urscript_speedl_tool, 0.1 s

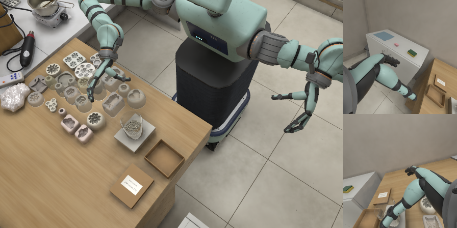R -206 803 511, 50 47 -73, -82 0 -57, 81, tips 12 -31 89, 18 110 89, 3 111 91. L 302 702 373, -80 59 -9, -26 -22 94, 81, tips 13 10 103, 18 -89 104, 3 -89 105. Camera 1031, -1 88 47, 100 1 0

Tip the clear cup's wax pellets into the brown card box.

speedl(in_tool([-0.140, 0.002, 0.104, 0.03, -0.04, -0.03]), a=5) # right
rq_move(0) # right
set_thumb([0.000, 0.000, 0.000]) # right
set_index([0.000, 0.000, 0.000]) # right
set_middle([0.000, 0.000, 0.000]) # right
speedl(in_tool([0.000, 0.000, 0.000, 0.00, 0.00, 0.00]), a=5) # left
rq_move(0) # left
set_thumb([0.000, 0.000, 0.000]) # left
set_index([0.000, 0.000, 0.000]) # left
set_middle([0.000, 0.000, 0.000]) # left
